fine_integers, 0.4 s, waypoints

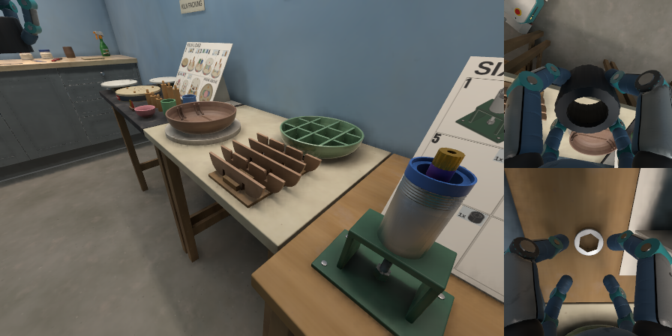R 390 -556 64, -1 1 -100, 34 94 0, 57, tips 0 -35 123, 35 0 123, 0 35 123, -35 0 123. L 593 222 292, -1 0 -100, 2 100 0, 51, tips 0 32 122, 32 0 122, 0 -33 122, -32 0 122. Base. Head -16 32. Camera 163 -25 290, 81 -23 -53, -28 -96 0
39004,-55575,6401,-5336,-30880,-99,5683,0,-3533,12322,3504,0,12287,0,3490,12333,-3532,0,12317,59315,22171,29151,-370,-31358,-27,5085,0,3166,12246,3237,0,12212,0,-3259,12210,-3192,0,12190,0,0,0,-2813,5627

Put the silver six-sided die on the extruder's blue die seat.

38981,-55498,6101,-5328,-30894,-97,5590,0,-3437,12271,3448,0,12277,0,3297,12281,-3387,0,12264,59287,22174,29172,-370,-31368,-26,3636,0,-252,10527,-1462,-100,8813,300,1440,8712,1307,-100,9092,21,0,-1,-2822,5625
